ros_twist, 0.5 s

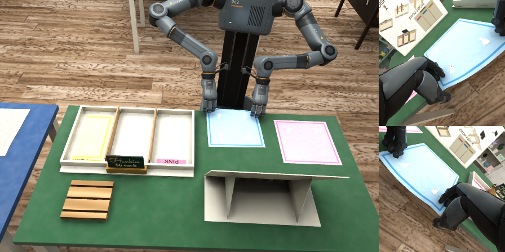R 558 -99 819, -8 -3 -100, 96 26 -8, 44, tips 17 16 124, 26 76 125, 6 77 124, -15 77 121. L 540 112 819, -9 0 -100, -99 -10 9, 44, tips 17 -16 124, 26 -76 125, 6 -77 125, -15 -77 121. Base. Camera 1618 -32 1825, -66 -10 -74, -20 98 4

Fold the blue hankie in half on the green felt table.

right_twist: {linear: {x: 0.000, y: 0.000, z: 0.000}, angular: {x: 0.00, y: 0.00, z: 0.00}}
right_gripper: {position: 0.045}
right_thumb: {thumb_x: 0.000, thumb_y: 0.000, thumb_z: 0.000}
right_index: {index_x: 0.000, index_y: 0.003, index_z: 0.001}
right_middle: {middle_x: 0.000, middle_y: 0.000, middle_z: 0.000}
right_ring: {ring_x: 0.000, ring_y: 0.000, ring_z: 0.000}
left_twist: {linear: {x: -0.032, y: -0.006, z: 0.000}, angular: {x: 0.00, y: 0.00, z: 0.00}}
left_gripper: {position: 0.045}
left_thumb: {thumb_x: 0.000, thumb_y: 0.000, thumb_z: 0.000}
left_index: {index_x: 0.000, index_y: 0.000, index_z: 0.000}
left_middle: {middle_x: 0.000, middle_y: 0.000, middle_z: 0.000}
left_ring: {ring_x: 0.000, ring_y: 0.000, ring_z: 0.000}
cmd_vel: {linear: {x: 0.000, y: 0.000}, angular: {z: 0.000}}
